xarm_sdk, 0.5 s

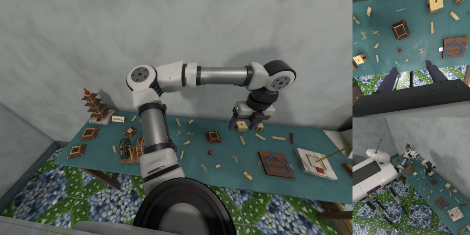R 575 -215 249, 0 0 -100, 11 -99 0, 74. Base. Camera 248 10 630, 67 9 -74, 13 -99 0
arm.set_servo_cartesian([574.7, -214.6, 248.6, -180.0, -0.1, 6.6])
arm.set_gripper_position(572)
base.move(0.0, 0.0, 0.0)

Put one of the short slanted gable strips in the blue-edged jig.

arm.set_servo_cartesian([597.2, -104.8, 156.7, -180.2, 0.0, 22.5])
arm.set_gripper_position(413)
